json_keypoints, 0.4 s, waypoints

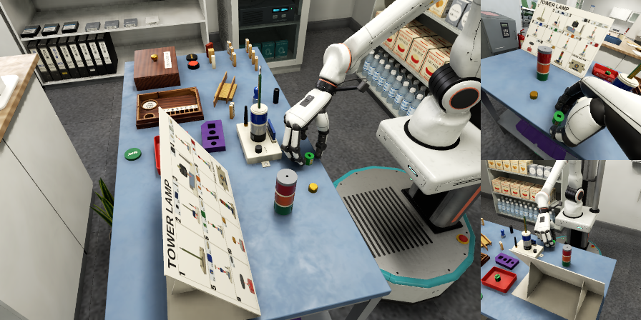R 505 15 26, -5 34 -94, 99 14 -1, 41, tips 22 36 177, 33 98 178, 9 98 178, -14 57 94, -31 55 85. Base. Camera 862 634 710, -16 -68 -71, -97 24 -2
{"arm": {"points": [511.2, -25.5, 138.5, 475.0, 10.6, 25.8, 535.3, 18.8, 25.5], "thumb": [21.6, 35.7, 176.9], "index": [33.3, 97.6, 178.0], "middle": [9.4, 98.1, 177.7], "ring": [-14.0, 57.1, 93.7], "little": [-30.5, 55.4, 84.8]}, "base": [0.0, 0.0, 0.000]}

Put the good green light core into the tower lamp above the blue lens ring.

{"arm": {"points": [511.4, -25.5, 138.5, 483.2, 11.7, 25.7, 527.4, 17.8, 25.5], "thumb": [21.6, 44.5, 176.8], "index": [33.3, 89.4, 178.0], "middle": [8.9, 89.3, 177.7], "little": [-30.2, 55.4, 84.5]}, "base": [0.0, 0.1, 0.000]}
